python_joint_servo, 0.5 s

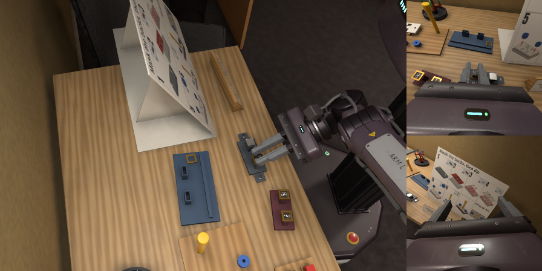R joints -27 65 54 140 -57 -2 -110, 467 -262 1169, 80 44 -41, 58 -73 36, 110. L joints 85 49 -131 137 1 -90 -59, 421 157 922, 82 16 -55, 19 -98 0, 16. Torso joints 738. Base. Camera 626 519 1607, -11 -52 -85, -99 9 7
right.servo_j([-0.469, 1.127, 0.944, 2.443, -0.995, -0.035, -1.912])
right.gripper.move(0.110)
left.servo_j([1.481, 0.861, -2.282, 2.387, 0.011, -1.569, -1.029])
left.gripper.move(0.016)
torso.move(0.738)
base.move(0.000, 0.000, 0.000)

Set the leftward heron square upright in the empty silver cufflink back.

left.servo_j([1.291, 0.750, -2.087, 2.301, 0.083, -1.651, -1.172])
left.gripper.move(0.014)
